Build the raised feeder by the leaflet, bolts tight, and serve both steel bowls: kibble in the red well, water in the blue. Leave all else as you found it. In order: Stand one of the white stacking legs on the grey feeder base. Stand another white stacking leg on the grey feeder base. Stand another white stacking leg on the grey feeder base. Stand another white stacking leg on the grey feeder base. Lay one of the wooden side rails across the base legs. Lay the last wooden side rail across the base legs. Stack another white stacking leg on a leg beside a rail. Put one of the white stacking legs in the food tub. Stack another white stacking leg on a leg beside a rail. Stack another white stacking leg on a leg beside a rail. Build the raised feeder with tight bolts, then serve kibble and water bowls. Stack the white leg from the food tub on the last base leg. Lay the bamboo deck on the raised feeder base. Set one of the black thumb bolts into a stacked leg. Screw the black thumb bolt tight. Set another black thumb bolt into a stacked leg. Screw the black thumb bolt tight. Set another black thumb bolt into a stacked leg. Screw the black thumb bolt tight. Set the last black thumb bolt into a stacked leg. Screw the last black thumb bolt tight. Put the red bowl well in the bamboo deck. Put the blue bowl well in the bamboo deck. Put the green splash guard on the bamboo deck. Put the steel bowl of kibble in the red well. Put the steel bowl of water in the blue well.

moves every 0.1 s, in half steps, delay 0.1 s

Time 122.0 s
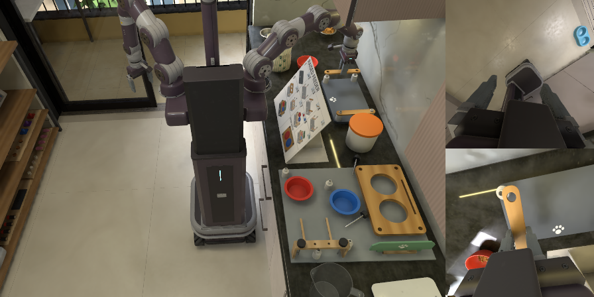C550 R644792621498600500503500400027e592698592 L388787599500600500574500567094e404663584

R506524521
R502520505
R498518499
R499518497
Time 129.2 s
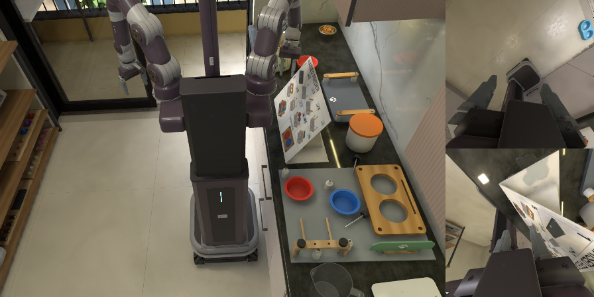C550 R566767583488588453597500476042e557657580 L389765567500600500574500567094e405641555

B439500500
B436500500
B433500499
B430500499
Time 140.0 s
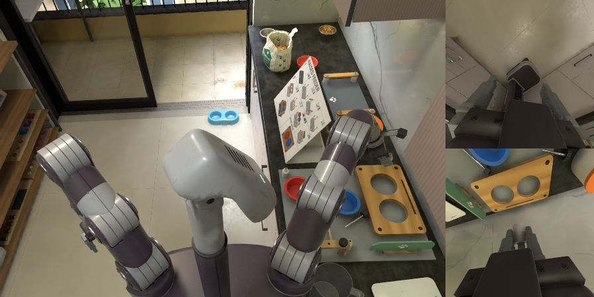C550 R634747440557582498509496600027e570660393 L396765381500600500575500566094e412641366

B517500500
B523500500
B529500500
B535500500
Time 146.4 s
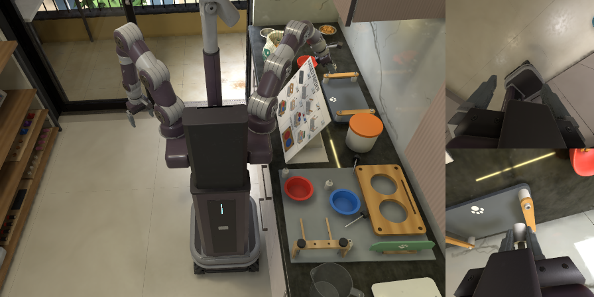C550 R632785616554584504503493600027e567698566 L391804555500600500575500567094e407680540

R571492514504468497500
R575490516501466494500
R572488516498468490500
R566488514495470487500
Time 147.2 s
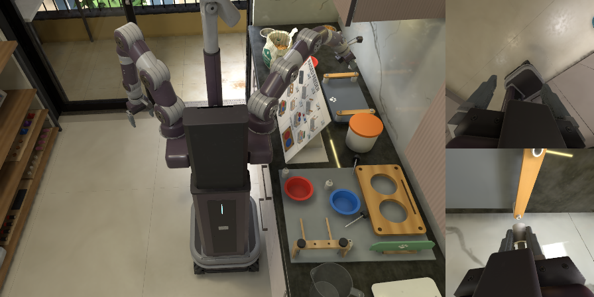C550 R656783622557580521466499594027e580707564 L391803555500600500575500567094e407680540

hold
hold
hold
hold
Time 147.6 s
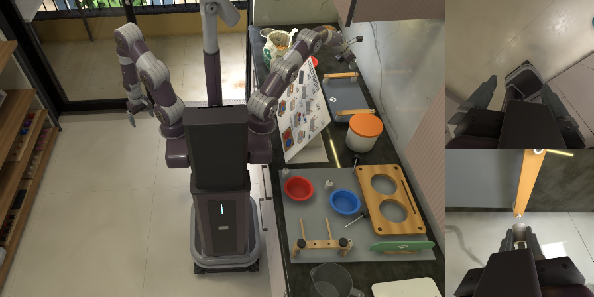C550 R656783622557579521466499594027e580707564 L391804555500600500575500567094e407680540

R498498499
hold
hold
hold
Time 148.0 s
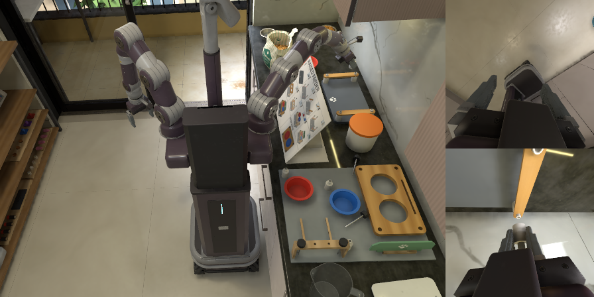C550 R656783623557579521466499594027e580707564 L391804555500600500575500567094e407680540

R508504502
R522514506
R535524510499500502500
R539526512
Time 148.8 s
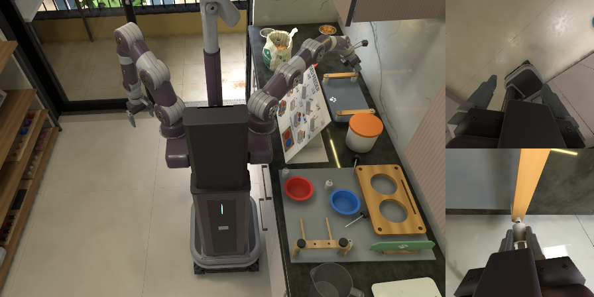C550 R665792626555581520466500594027e586721567 L391804555500600500575500567094e407680540

R499518497
R498516499
R498510499
hold
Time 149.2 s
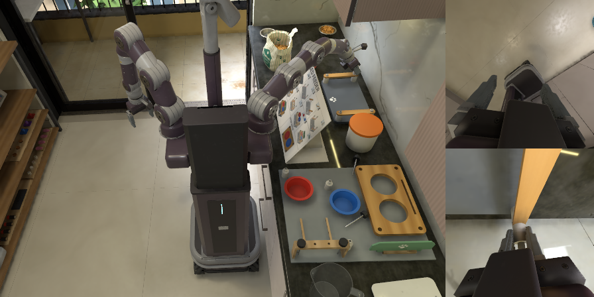C550 R665796626556580520466500594027e587724568 L391804555500600500575500567094e407680540

hold
R498498499500500500519
R496496498
R486480496
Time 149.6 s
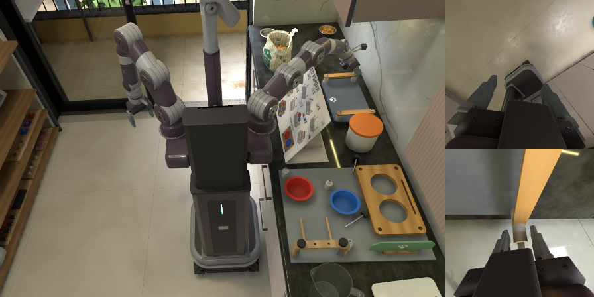C550 R665796626556580520466500594046e587724568 L391804555500600500575500567094e407680540

R476464491
R462448482
R454444471499502502500
R457460455499516506500
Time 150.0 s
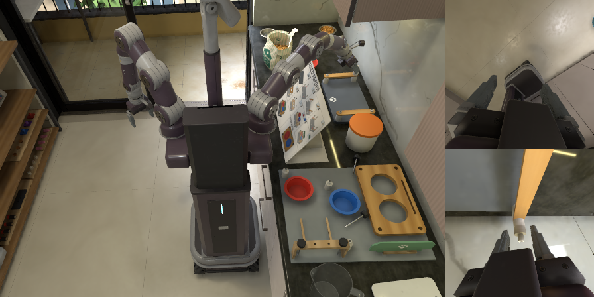C550 R659788624556580521466500594046e584715567 L391804555500600500575500567094e407680540

R463484438499534511500
R467506420498548514500
R466516409498554514500
R464520403498558514500
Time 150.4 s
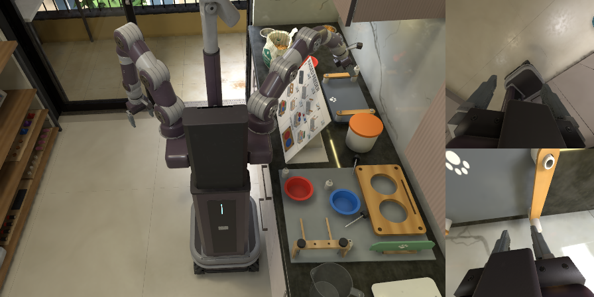C550 R652786610554584506491498600046e579704563 L391804555500600500575500567094e407680540

R462520402499558515500
R463520405501558516500
R466518413502554514500
R472514433503542512500
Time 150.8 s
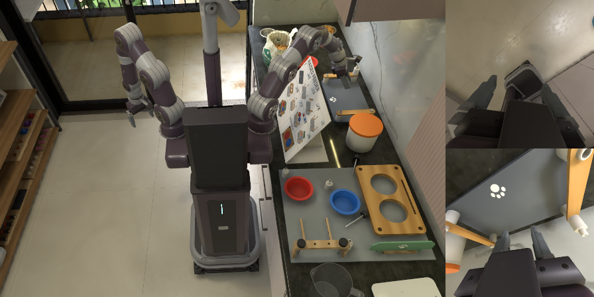C550 R644791591543589487531499595046e578700559 L391804555500600500575500567094e407680540

R481508456501530507500
R491504476500516504500
R496500489
hold
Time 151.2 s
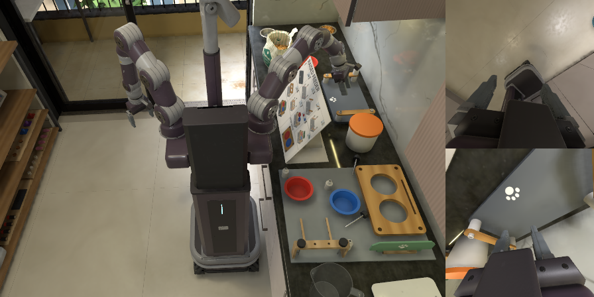C550 R641792583536591481548499588046e579699556 L391804555500600500575500567094e407680540

hold
hold
R498488499e502490501 L499490497e500490500
R498472499e500474500 L499474497e500474500
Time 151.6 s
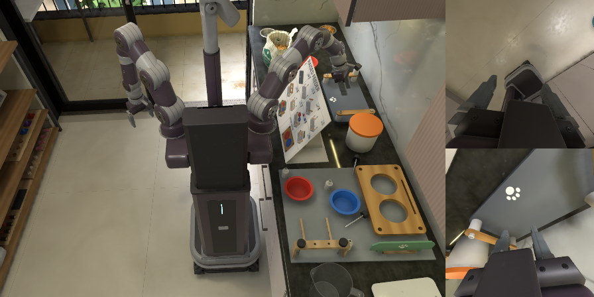C550 R641792583536591481548500588046e579699556 L391803555500600500575500567094e407680540

R499456497e500460500 L498458499e500460500
R499448497e498452499 L498448499e504452497
R499442497e498448499 L499444497e507448494
R499446497e498452499 L499448497e504450497
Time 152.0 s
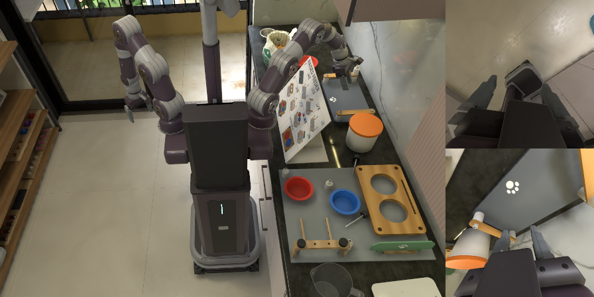C550 R641783583536591481548500588046e579691556 L391794555500600500575500567094e407672539

R499458497e502458501 L499458497e496458503
R499474497e505468504 L498476499e490472511
hold
hold
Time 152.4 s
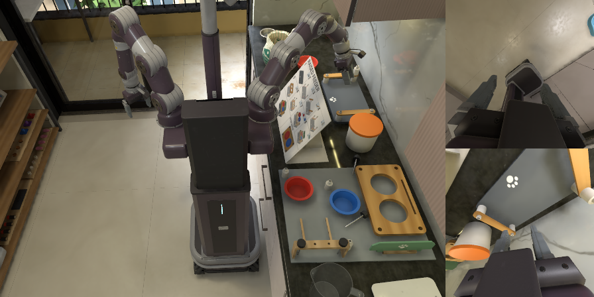C550 R641775583536591480548500588046e579682556 L391787555500600500575500567094e407663540

hold
L499496497
hold
B497500500
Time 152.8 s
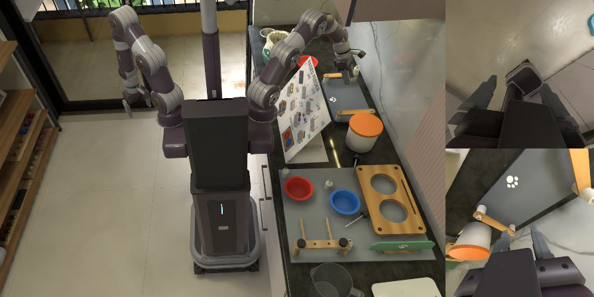C550 R641776583536591480548500588046e579682556 L391787555500600500575500567094e406663540

B486500500
B472500500
B464500501
B469500501
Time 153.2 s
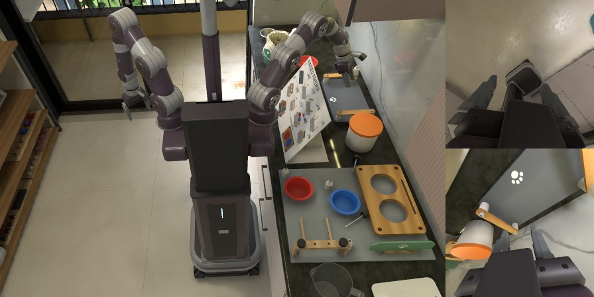C550 R642776576536591480548500588046e579682550 L391787548500600500575501567094e407663534

B483500500
hold
hold
hold
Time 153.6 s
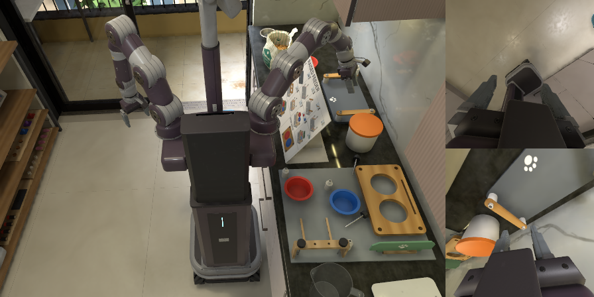C550 R642775568536591481548500588046e579682542 L391787540500600500574500567094e407663526

hold
hold
hold
hold
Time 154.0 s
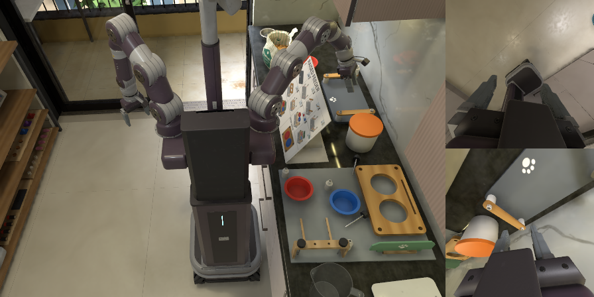C550 R642775569536591481548500588046e579682542 L391787540500600500575500567094e407663526

hold
R499498502
hold
R493494488
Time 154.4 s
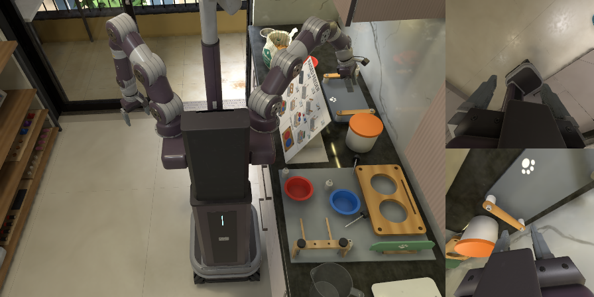C550 R642776569536591480548500588046e579682543 L391787541500600500575500567094e407663526

R482484474
R467472453501502503500
R452460433503504504500
R444452418503506504500
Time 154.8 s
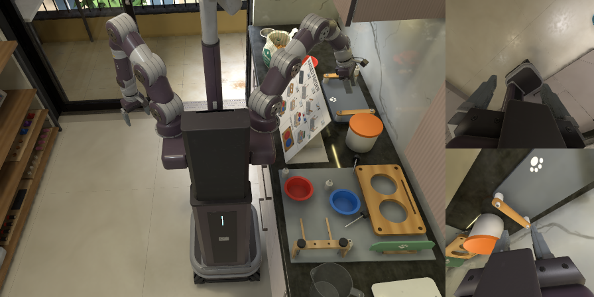C550 R637772563535592481549500587046e577677539 L391787541500600500575500567094e407663526

R444452409500508504500
R448456404500514504500
R457462400500518504500
R464466394500524504500
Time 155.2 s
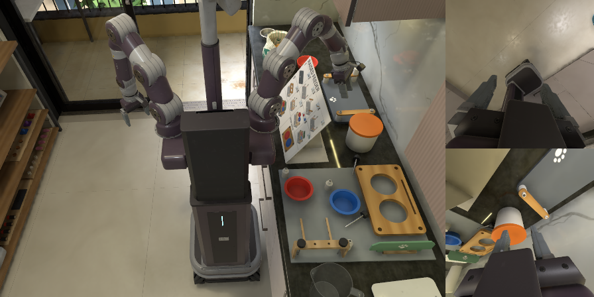C550 R626763544532593480555499584046e567664526 L391787541500600500575500567094e407663526

R468468391500528504500
R468470390500530504500
R468470390501532503500
R468472390501534503500
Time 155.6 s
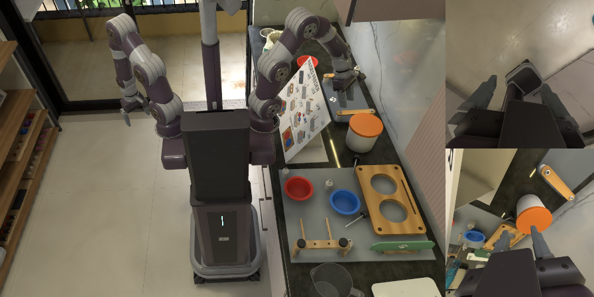C550 R620756521526594476570499571046e559657514 L391787540500600500575500567094e407663526

R470472391501536503500
R470472391500538504500
R468470390498538504500
R467474398499542502500
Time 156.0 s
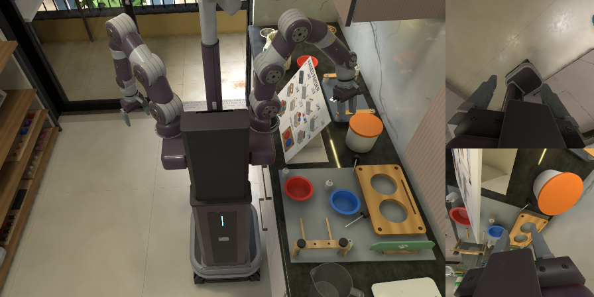C550 R614751499517595473586499551046e552653505 L391787540500600500575500567094e407663526

R462486413501550503500
R458496429501558503500
R459504447502564501500
R461510461502568501500
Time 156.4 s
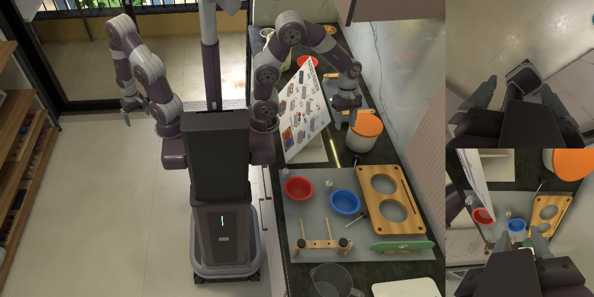C550 R606748482505595470599500516046e548652500 L391787540500600500575500567094e407663526

R461514470502568501500
R463518476502566501500
R464520478502564501500
R466522479502564501500
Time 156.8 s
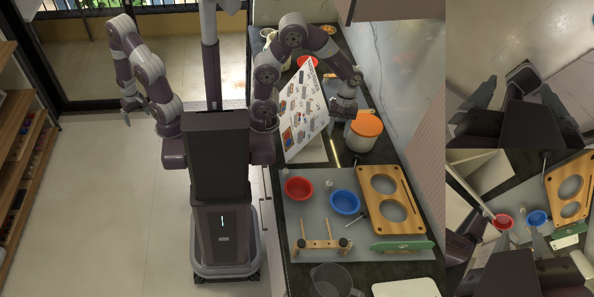C550 R598752476491596473595500468046e550653498 L391787540500600500575500567094e407663526

R470526479502562501500
R475530479503562499500
R482532482504562495500
R487534485506562492500
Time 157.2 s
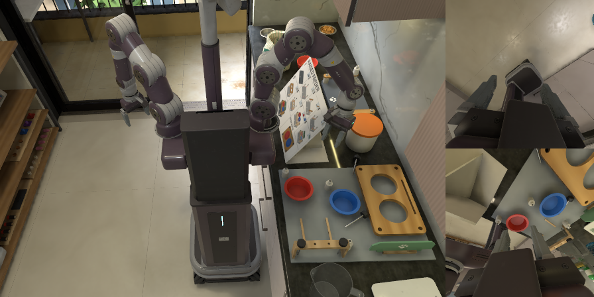C550 R592758471481597482570500429046e554654495 L391787540500600500575500567094e407663526

R493536486506562487500
R501538485505562485500
R503544484505562485500
R506548483504560487500
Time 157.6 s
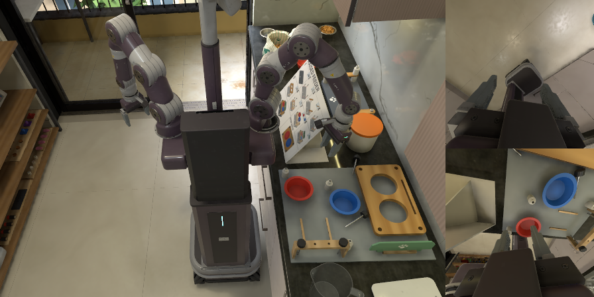C550 R592766468484599495531500405046e558657490 L391787540500600500575500567094e407663526

R509548482502560486500
R511548481499560484500
R509548480497560483500
R509548480497560483500
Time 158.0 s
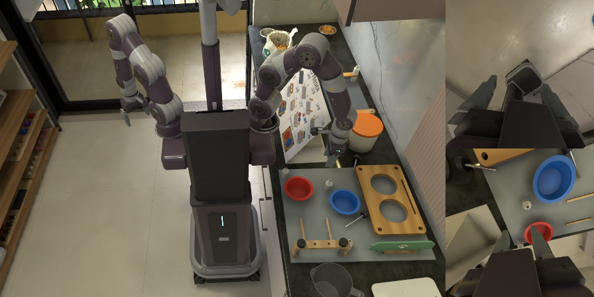C550 R594777464494600501486500401046e563661483 L391787540500600500575500567094e407663526

R508548479494560484500
R509548477492560485500
R509546477491558487500
R507540481493552488500
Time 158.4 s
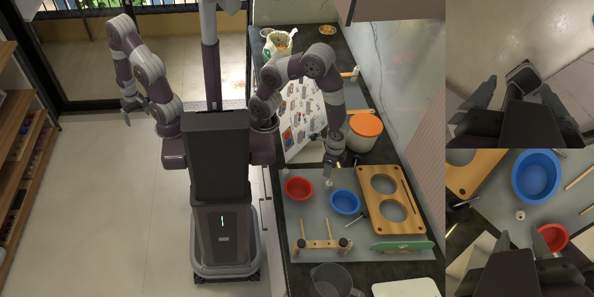C550 R595788459504600497444500417046e567666477 L391787540500600500575500567094e407663526

R506530487494538490500
R503518493494522495500
R501506498496510498500
hold
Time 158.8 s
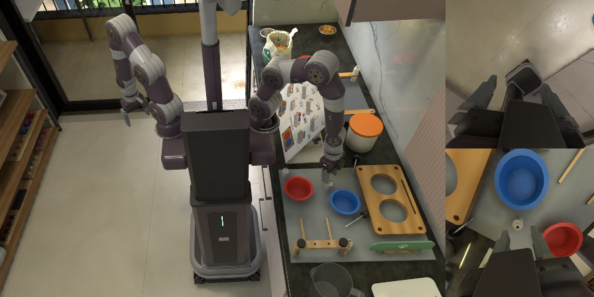C550 R596794456508599492426500433046e570671475 L391787540500600500575500567094e407663526

hold
hold
R504518500
R508536502
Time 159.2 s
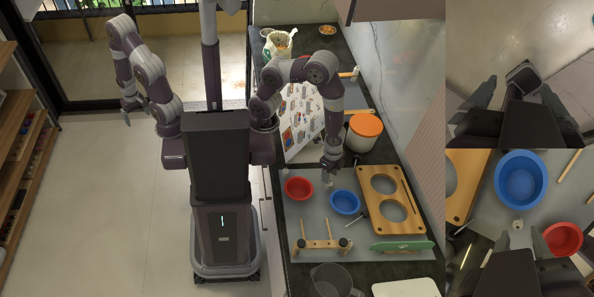C550 R596794456508599491425500434046e570671475 L391787540500600500575500567094e407663526

R509550500
R507552499
R505546498498498499500
R503536499
